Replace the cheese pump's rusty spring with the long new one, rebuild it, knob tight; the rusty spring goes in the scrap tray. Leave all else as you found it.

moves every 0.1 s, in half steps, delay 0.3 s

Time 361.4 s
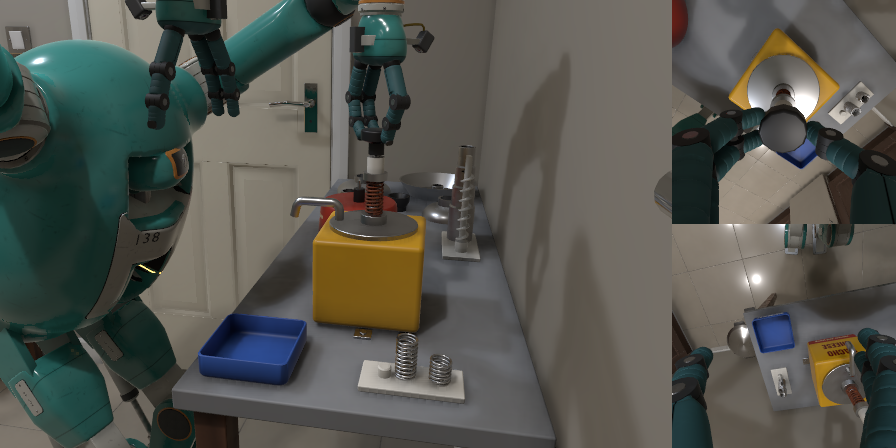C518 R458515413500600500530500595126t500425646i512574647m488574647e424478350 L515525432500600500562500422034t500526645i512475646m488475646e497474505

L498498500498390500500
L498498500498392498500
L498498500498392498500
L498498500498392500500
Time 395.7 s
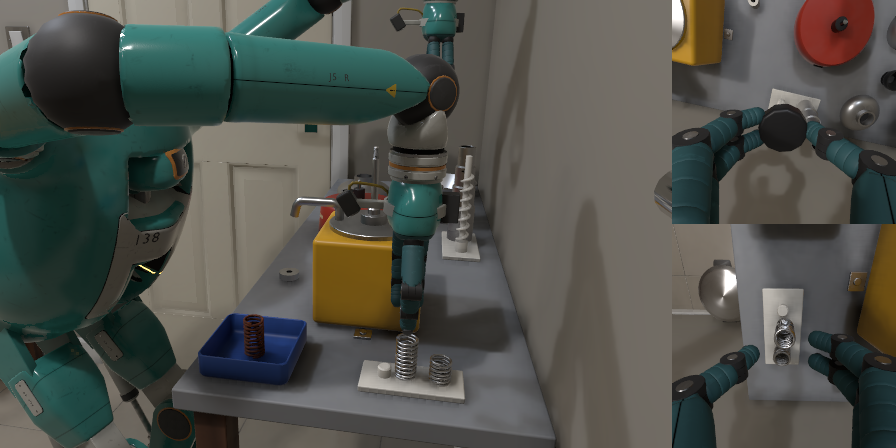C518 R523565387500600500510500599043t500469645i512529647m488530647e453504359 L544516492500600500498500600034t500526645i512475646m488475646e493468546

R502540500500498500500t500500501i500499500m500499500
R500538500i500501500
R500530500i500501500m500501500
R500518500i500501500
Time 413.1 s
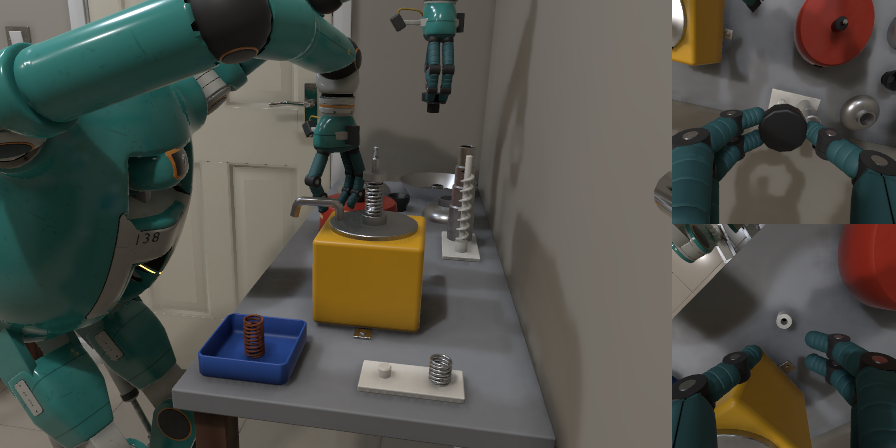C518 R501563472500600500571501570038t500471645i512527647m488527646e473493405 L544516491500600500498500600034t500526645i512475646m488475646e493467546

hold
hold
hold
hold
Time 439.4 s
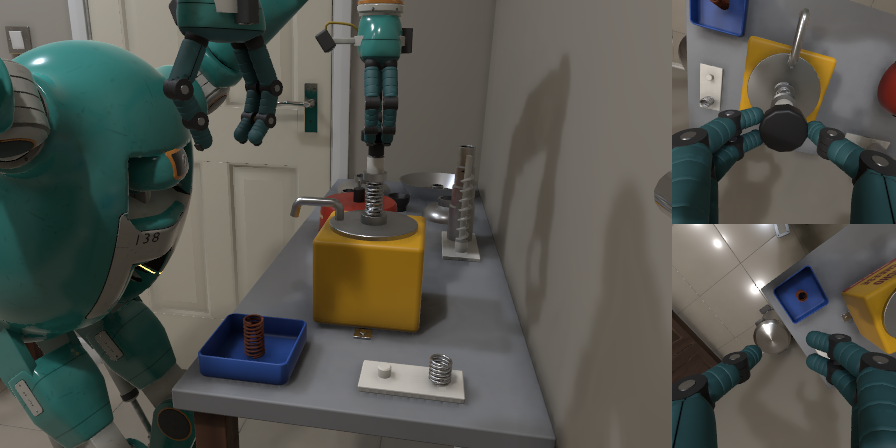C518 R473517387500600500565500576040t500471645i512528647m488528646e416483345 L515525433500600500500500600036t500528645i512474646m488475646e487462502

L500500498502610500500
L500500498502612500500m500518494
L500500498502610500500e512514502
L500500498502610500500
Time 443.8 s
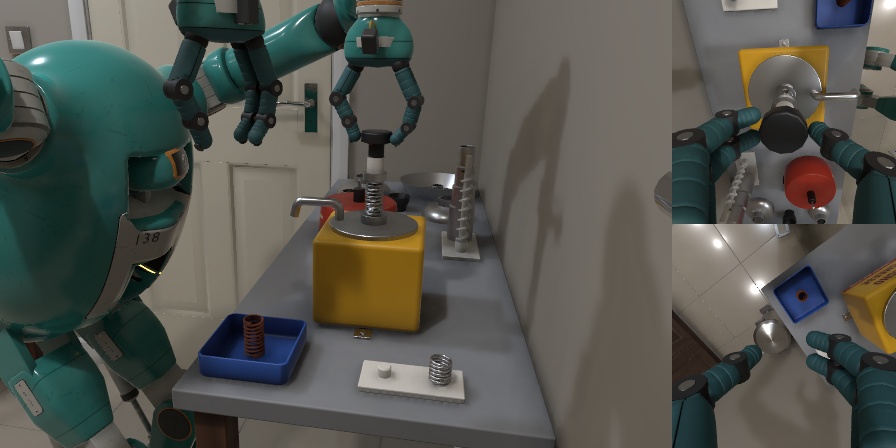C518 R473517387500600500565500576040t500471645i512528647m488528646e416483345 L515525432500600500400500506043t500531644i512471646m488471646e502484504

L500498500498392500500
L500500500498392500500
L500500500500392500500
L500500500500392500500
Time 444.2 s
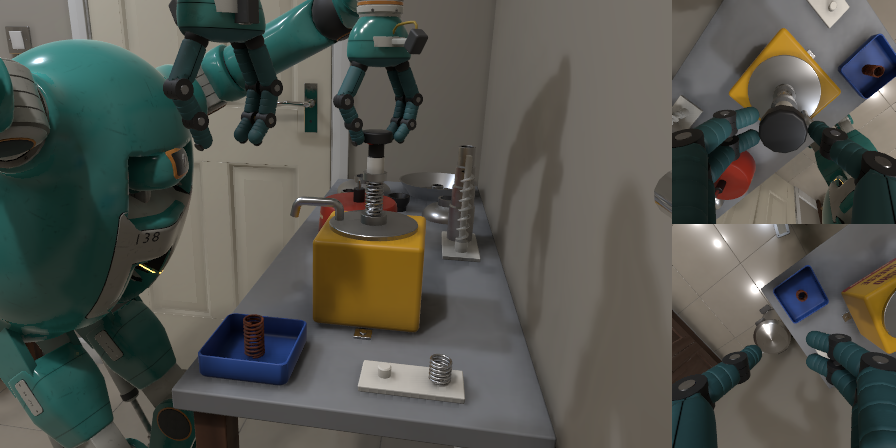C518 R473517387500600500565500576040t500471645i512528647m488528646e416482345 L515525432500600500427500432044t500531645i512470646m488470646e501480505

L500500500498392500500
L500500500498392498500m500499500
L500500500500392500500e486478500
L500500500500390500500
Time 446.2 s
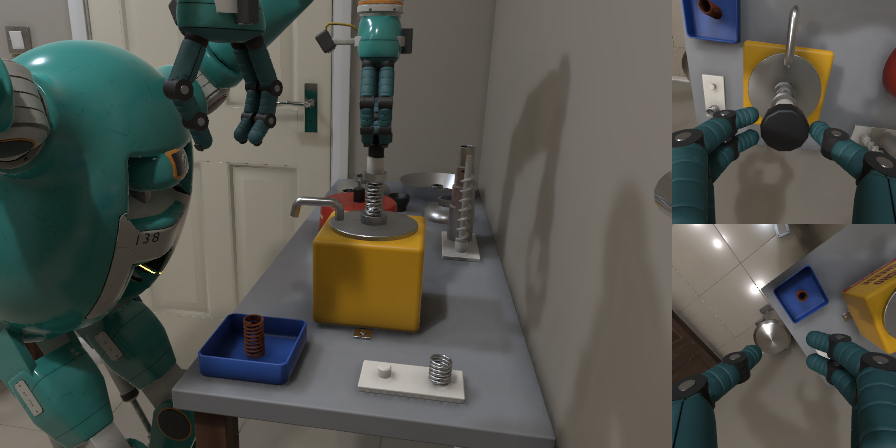C518 R473517387500600500565500576040t500471645i512528647m488528646e416483345 L515525432500600500496500600045t500532645i512470646m488470646e487463502

Lt500496500i500503500m500503500
L500500500500504500500t500489500i500510500m500510500
L500500500500508500500t500494499i500504500m500504500
L500500500500510500500t500487496i500508498m500508498
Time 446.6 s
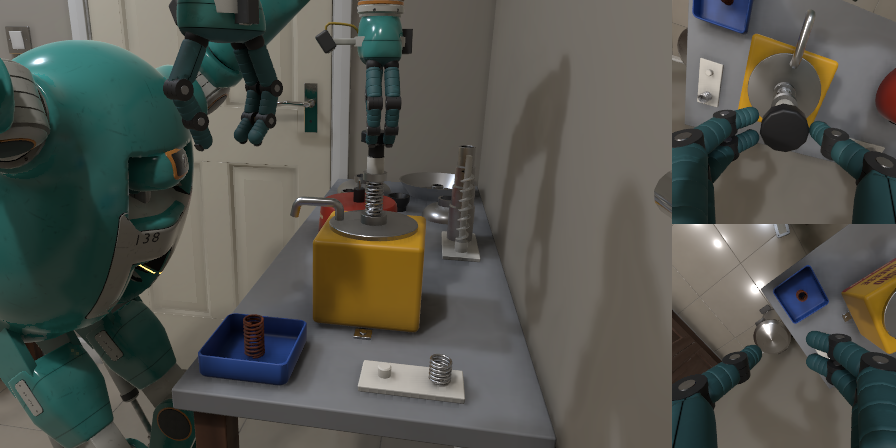C518 R474517387500600500565500576040t500471645i512528647m488528646e416483345 L515525432500600500492500600044t500531645i512470646m488470646e487463502

L502502500500516500500t500479491i500514495m500514495
L502500498500532500500t500477491i500516495m500516495
L500500498500552500500t500475491i500518495m500518495
L500500498500580500500t500476491
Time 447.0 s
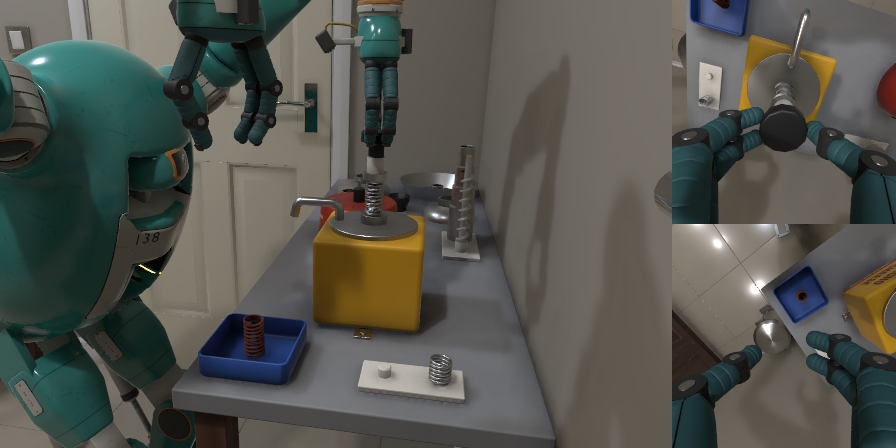C518 R473517387500600500565500576040t500471645i512528647m488528646e416483345 L515525433500600500500500600035t500527645i512475646m488475646e488463503

L500500498500600500500e513512504
L500500498502610500500
L500500498502612500500
L500500498502612500500
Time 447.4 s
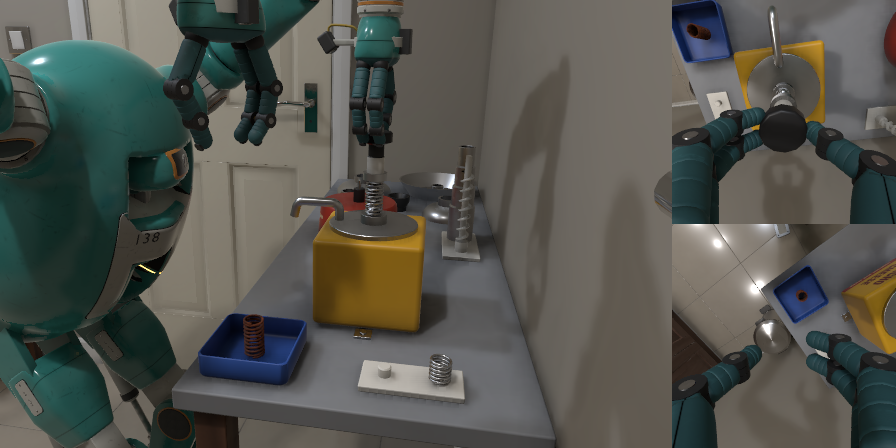C518 R474517387500600500565500576040t500471645i512528647m488528646e416483345 L515525433500600500543500590034t500526645i512476646m488475646e490465504

L500500498502610500500
L500500498502612500500
L500500498500612500500
L500500498500612500500e510514503
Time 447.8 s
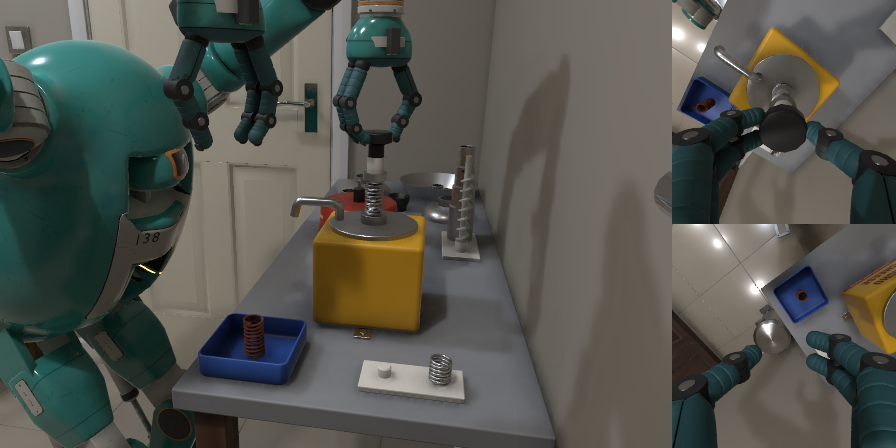C518 R474517387500600500565500576040t500471645i512528647m488528646e416483345 L515525433500600500598500520034t500526645i512476646m488475646e494470505

L498500498502610498500
L498500498502610498500
L498500498500610500500
L498500498500610500500
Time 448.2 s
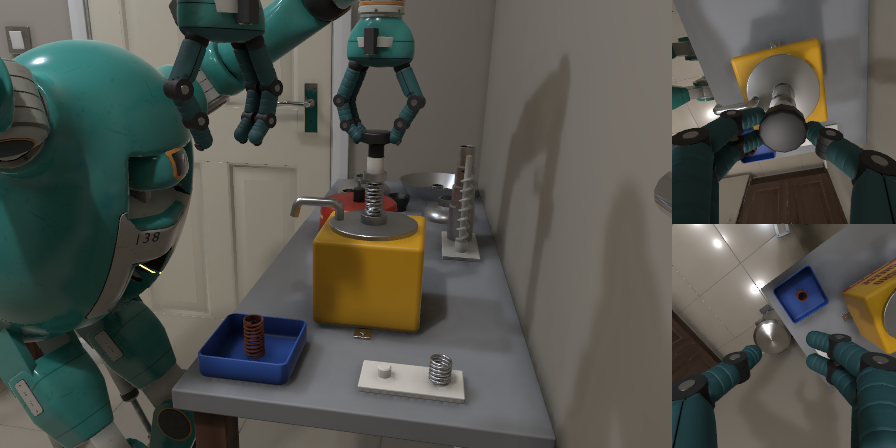C518 R474517387500600500565500576040t500471645i512528647m488528646e416482345 L515525433500600500581500441034t500526645i512476646m488475646e497474505

L498500500500610500500
L498500500502610500500e506512499
L500502500502610500500
L500500500500610500500
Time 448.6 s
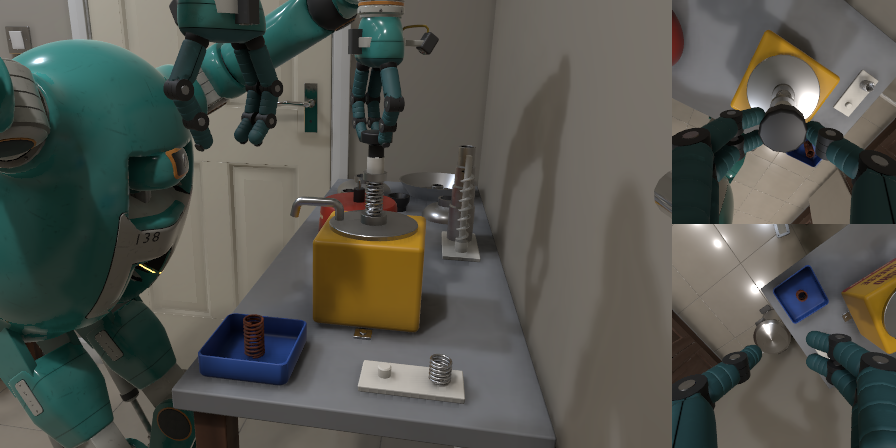C518 R474517387500600500565500576040t500471645i512528647m488528646e416483345 L515525432500600500511500401034t500526645i512475646m488475646e499478505

L500500500500610500500
L500502500500610500500
L500502500502610500500e504510499
L500502500502610500500
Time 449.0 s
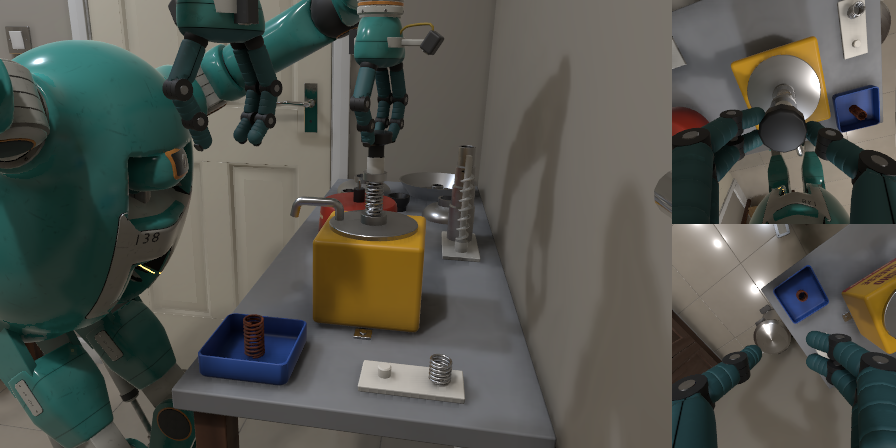C518 R473517387500600500565500576040t500471645i512528647m488528646e416483345 L515526432500600500435500424034t500526645i512475646m488475646e501481505

L500500500502610500500
L502500500500610500500
L502502498500612500500
L502502498502610500500
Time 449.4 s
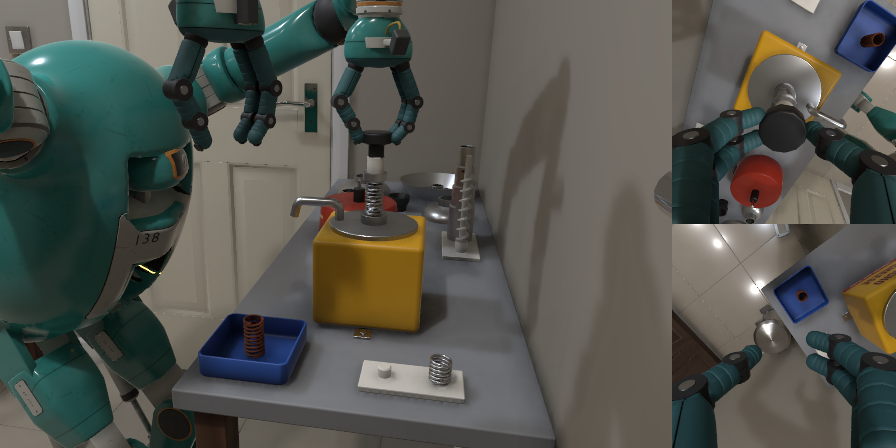C518 R473517387500600500565500576040t500471645i512528647m488528646e416483345 L515526433500600500400500496034t500526645i512475646m488475646e502484504

L502500498502610500500e502508500
L502502498502610500500
L502502498500604500500
L502500498500566502500
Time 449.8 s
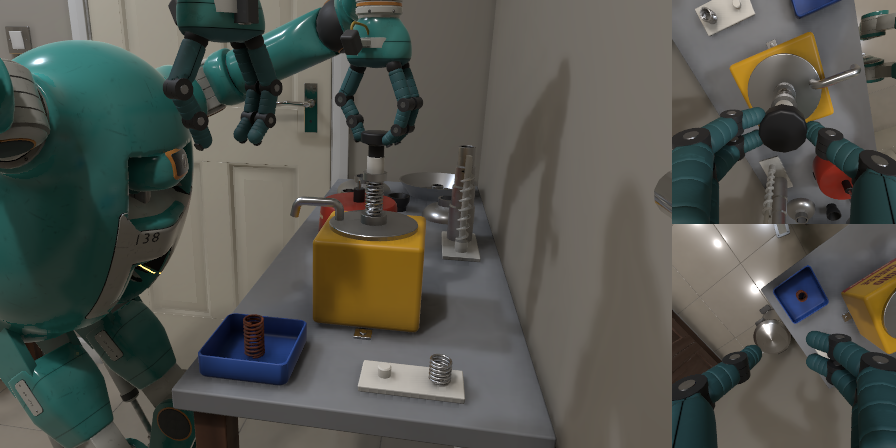C518 R473517387500600500565500576040t500471645i512528647m488528646e416483345 L515526433500600500429500571034t500526645i512476646m488475646e503487504

hold
hold
hold
L500502498500496500500t500488497i500509498m500509498
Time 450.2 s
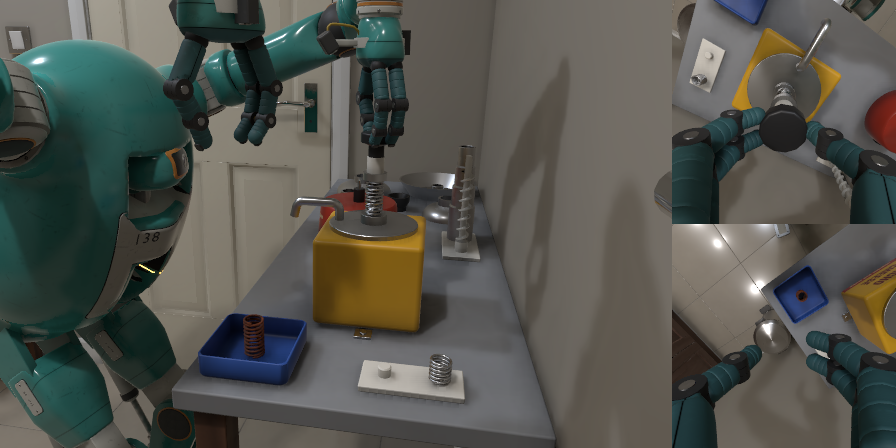C518 R473517387500600500565500576040t500471645i512528647m488528646e416483345 L515526433500600500472500596034t500527645i512476646m488476646e504488503

L499502496500492500500t500501500i500501500m500501500
L500502498500490500500t500501500i500499500m500499500
L500502498500482500500t500502500i500497500m500497500
L500502500500458500500t500502500i500496500m500496500
L500500500500432500500
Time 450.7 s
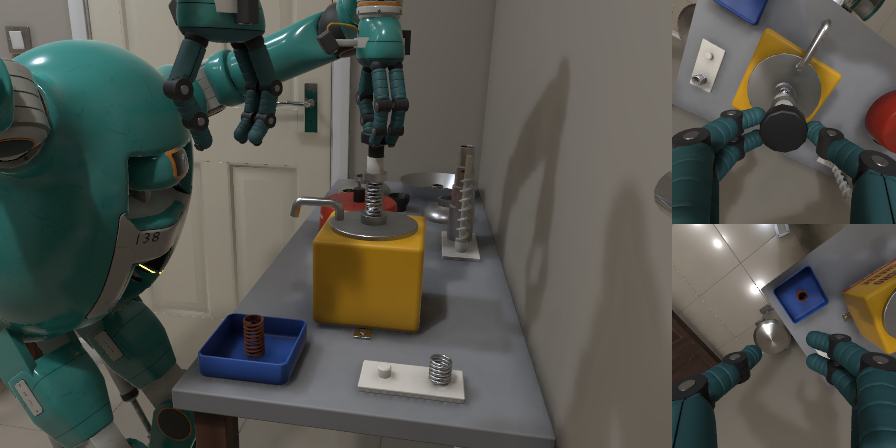C518 R473517387500600500565500576040t500471645i512528647m488528646e416483345 L515526432500600500469500595037t500529645i512476646m488475646e504488503

L500498500500412500500
L500500500498400498500t500499500i500498500m500499500e496484501
L500500500498396498500t500499500m500499500
L500498500498396500500t500501500m500499500
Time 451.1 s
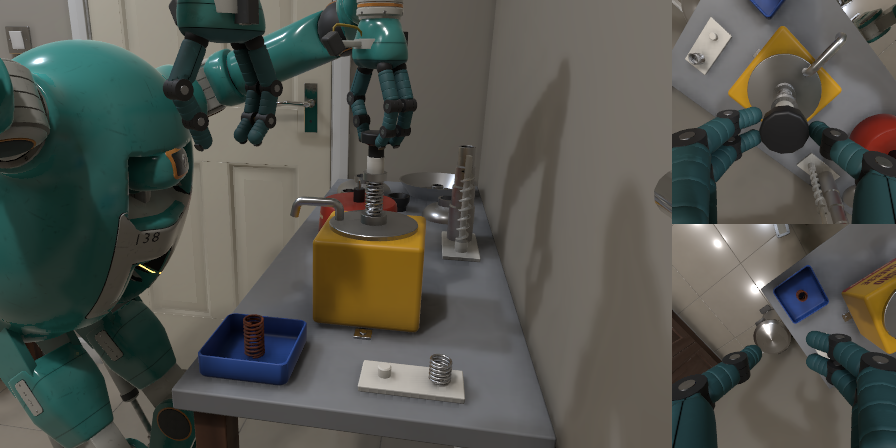C518 R474517387500600500565500576040t500471645i512528647m488528646e416483345 L515526432500600500436500576042t500531645i512472646m488471646e503487503

L502500500498396500500t500501500i500499500m500499500
L502500500498396500500
L500500500498396500500m500499500e493482505
L498500500498396500500
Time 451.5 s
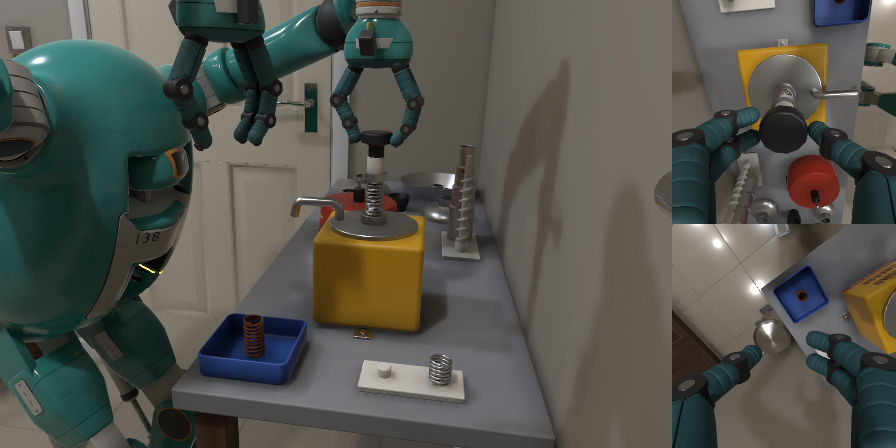C518 R473517387500600500565500576040t500471645i512528647m488528646e416482345 L515526432500600500400500510043t500531645i512470646m488470646e502484504

L500500500500396500500
L500500500500394500500
L500500500498394500500
L500500500498396500500
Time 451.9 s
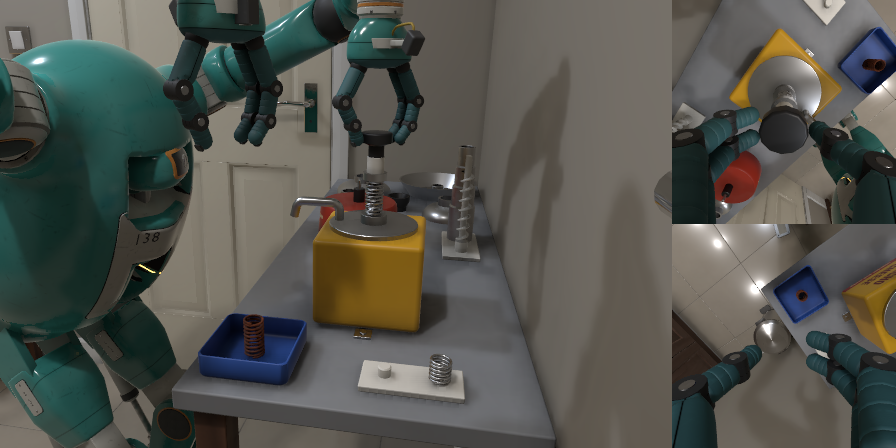C518 R473517387500600500565500576040t500471645i512528647m488528646e416483345 L515526432500600500422500437044t500531645i512470646m488470646e501481505

L500500500498396500500
L500500500500396500500e488480502
L500500500500396500500
L500500500498404500500
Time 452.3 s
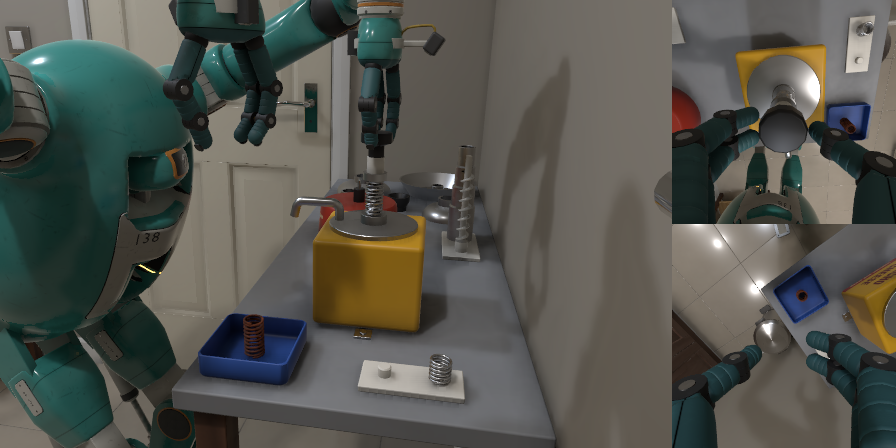C518 R473517387500600500565500576040t500471645i512528647m488528646e416483345 L515526432500600500489500401045t500531645i512470646m488470646e500479505

L500500500500438500500
hold
L500500500500496500500
hold
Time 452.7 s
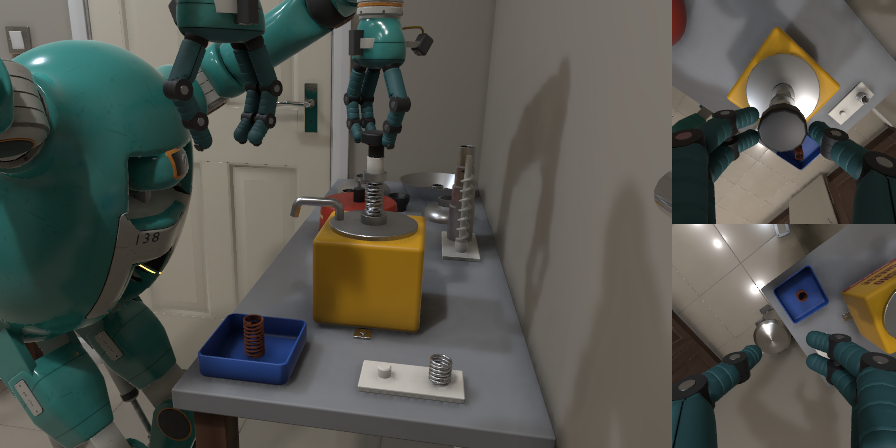C518 R473517387500600500565500576040t500471645i512528647m488528646e416483345 L515526432500600500558500418045t500531645i512470646m488470646e498475505

hold
L500500500500504500500t500496500i500504500m500504500
L500500500500508500500t500488500i500512500m500512500
L500500500500512500500
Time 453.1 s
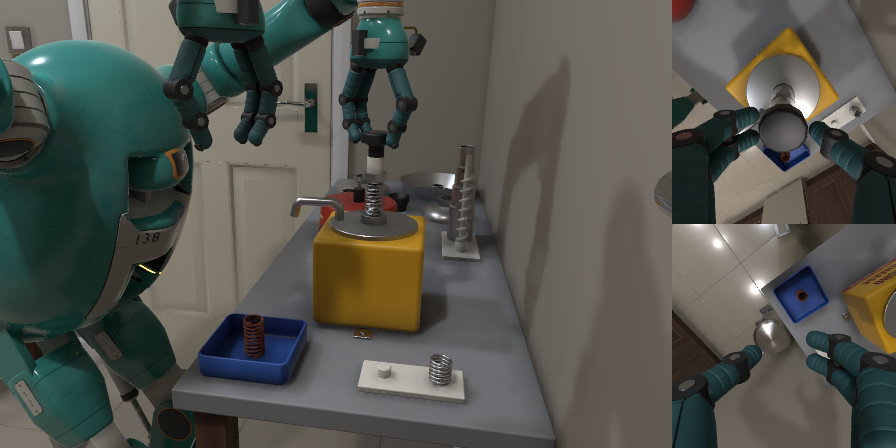C518 R473517387500600500565500576040t500471645i512528647m488528646e416483345 L515526432500600500562500421045t500531645i512470646m488470646e498475505

L500500500500516500500t500495498i500503499m500502499
L500502500500532500500t500486494i500510496m500508496
L500502500500552500500t500477490i500517494m500515494
L500500500502578500500t500477491i500517494m500516495
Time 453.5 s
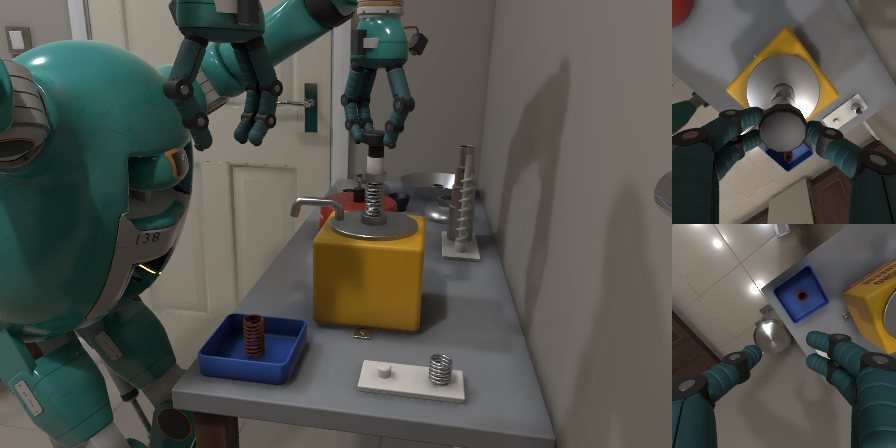C518 R473517387500600500565500576040t500471645i512528647m488528646e416483345 L515526432500600500556500417036t500527647i512474648m488475647e498476505

L500498500502596500500t500476491i500520494m500518495
L500498500500604500500e506510501
L500498500500608500500
L500498500502608500500
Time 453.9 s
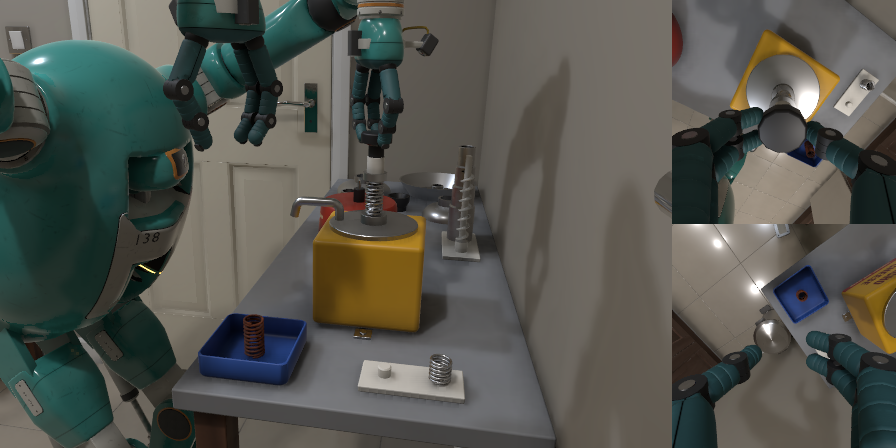C518 R474517386500600500565500576040t500471645i512528647m488528646e416483345 L515526432500600500513500401034t500526645i512474646m488475646e500479505

L500498500502608500500
L502498500500608500500
L502498500500606500500
L502498500502596500500e502506498
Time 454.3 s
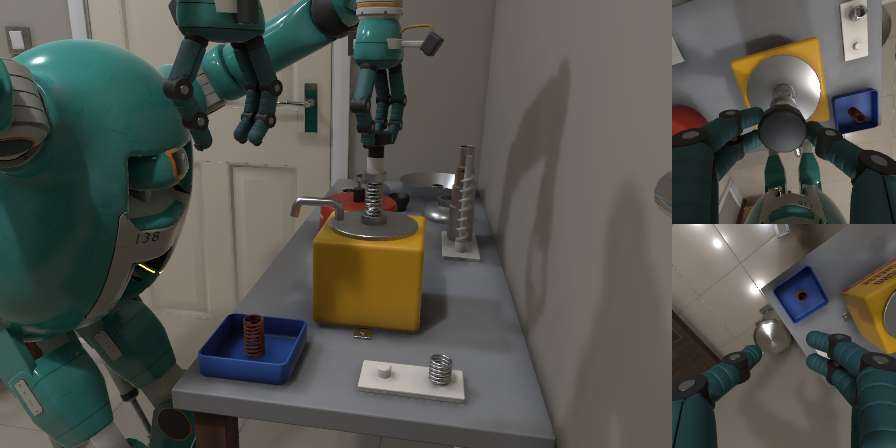C518 R473517387500600500565500576040t500471645i512528647m488528646e416482345 L515526432500600501438500422034t500526645i512475646m488475646e501482504

L502498498502584500500
L502498498500574500500
L502498498500566500500
L502498498500556500500
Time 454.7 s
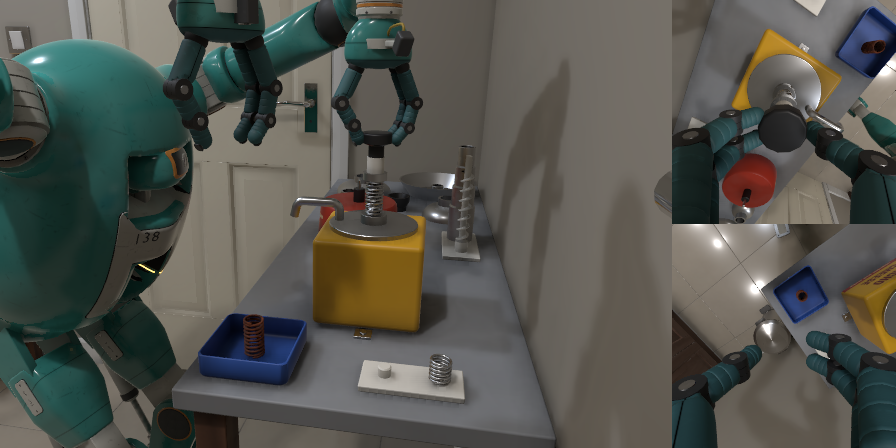C518 R473517387500600500565500576040t500471645i512528647m488528646e416482345 L515526433500600501401500484034t500526645i512475646m488475646e502484504

L502498498500548500500
L502498498500530500500
hold
hold
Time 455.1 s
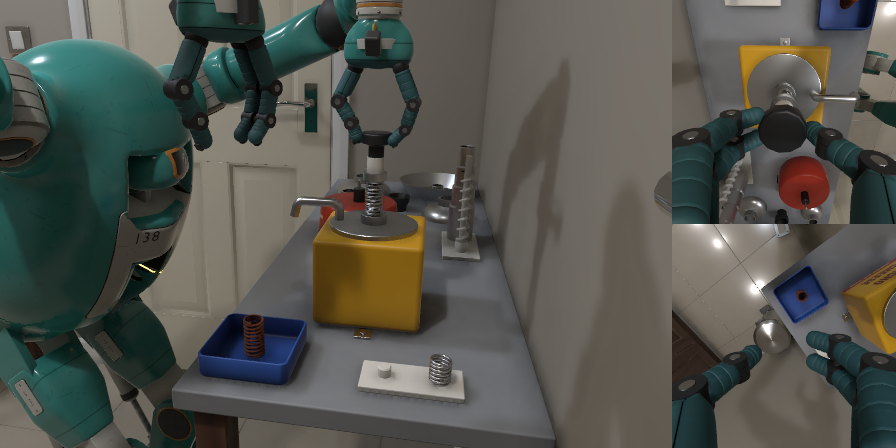C518 R473517387500600500565500576040t500471645i512528647m488528646e416482345 L515526433500600500404500529034t500526645i512475646m488475646e503486504

L502498498500498500500t500481494i500514496m500513496
L502498498500494500500t500494498i500505499m500505499
L502496498500494498500t500501500i500499500m500499500
L500492498498494498500t500502500i500498500m500498500
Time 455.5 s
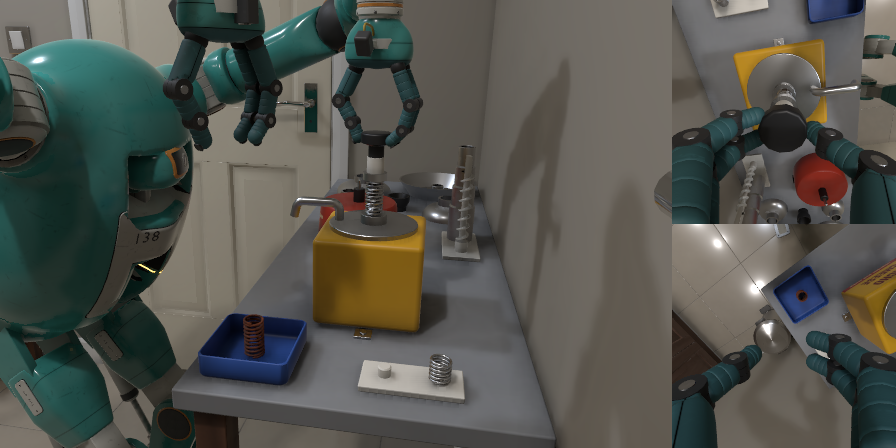C518 R473517387500600500565500576040t500471645i512528647m488528646e416482345 L515526433500600500407499536034t500526645i512475646m488476646e503486504

L500480498t500502500i500496500m500496500
L500466500t500503500i500495500m500496500e485470496
L498452502t500512500i500488500m500488500e477456495
L501444508t500513500i500486500m500485500
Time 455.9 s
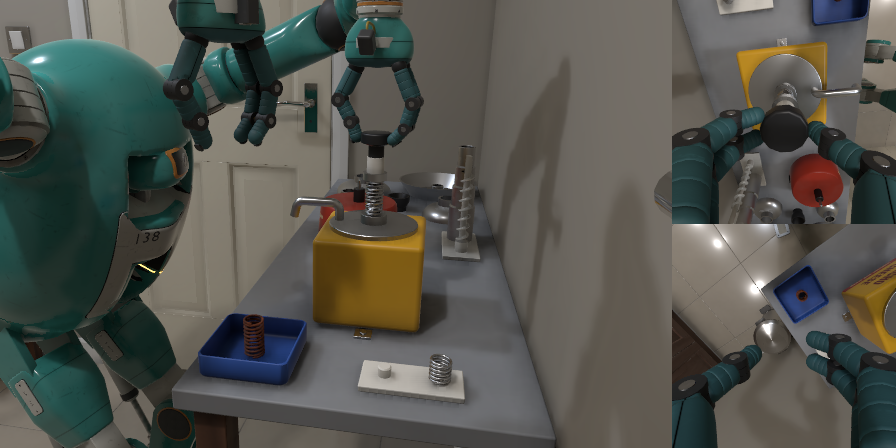C518 R474517387500600500565500576040t500471645i512528647m488528646e416482345 L515525432500600500405500531039t500530645i512474646m488474647e502485504

L510452527i500488500m500488500
L521464552t500505500e497472539
L532480572e503476562
L536494584e510490573
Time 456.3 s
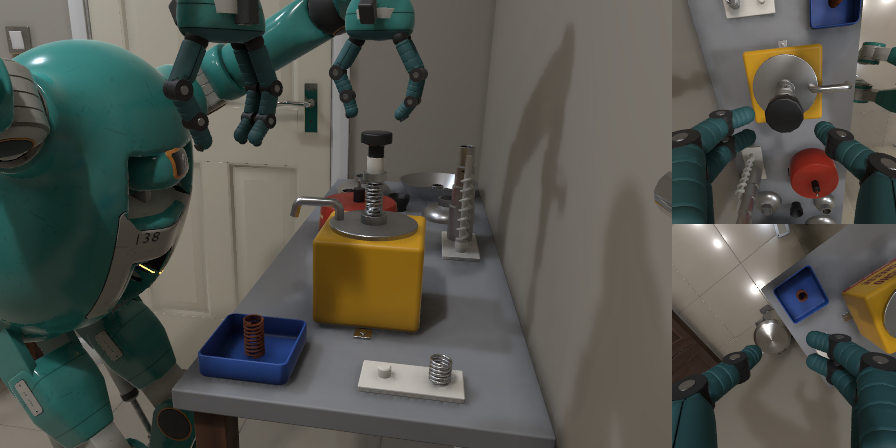C518 R473517386500600500565500576040t500471645i512528647m488528646e416483345 L516514434500600500405500531062t500541645i512462647m488461647e499477504

L534502584
L533500578500500502500
L527500561
L518500542e499496533
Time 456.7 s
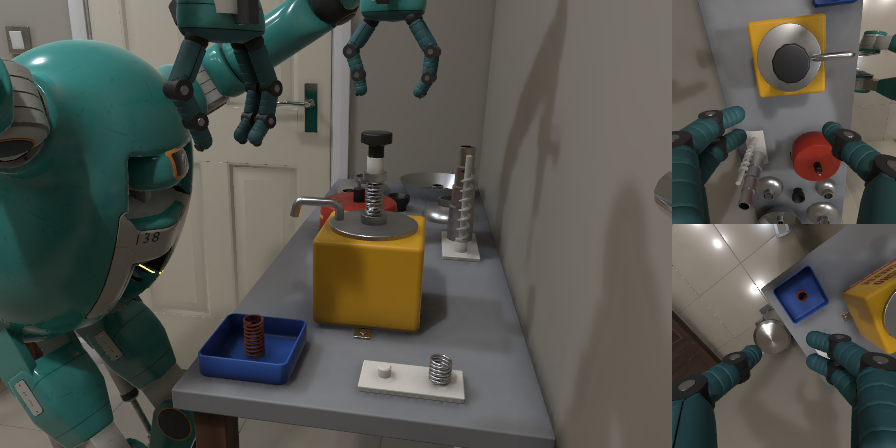C518 R473517387500600500565500576040t500471645i512528647m488528646e416483345 L523511449501600499405501531069t500544645i512457647m488458647e501475520

L507500519
L501500506
hold
hold
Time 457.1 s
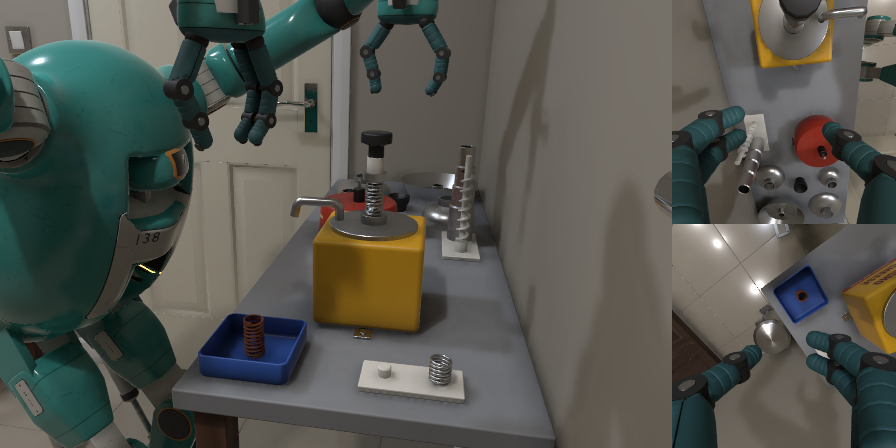C518 R474517387500600500565500576040t500471645i512528647m488528646e416483345 L528511461500600499405500531069t500544645i512457647m488457647e501475528

hold
hold
hold
hold
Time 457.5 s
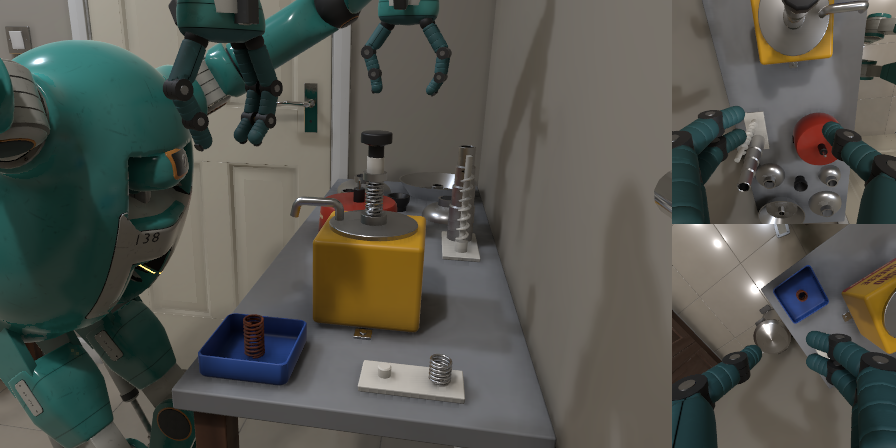C518 R474517387500600500565500576040t500471645i512528647m488528646e416483345 L528511461500600500405500531070t500544645i512457647m488457647e501475528

hold
hold
hold
hold
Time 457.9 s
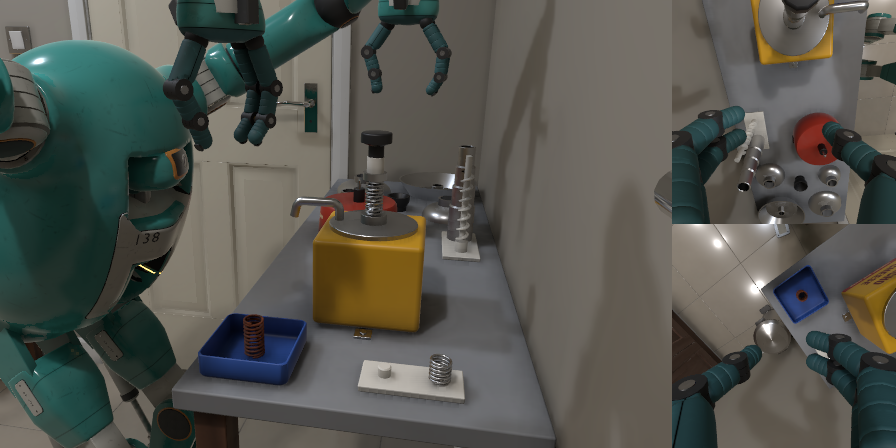C518 R473517387500600500565500576040t500471645i512528647m488528646e416483345 L528511461500600500405500531070t500544645i512457647m488457647e501475528

done
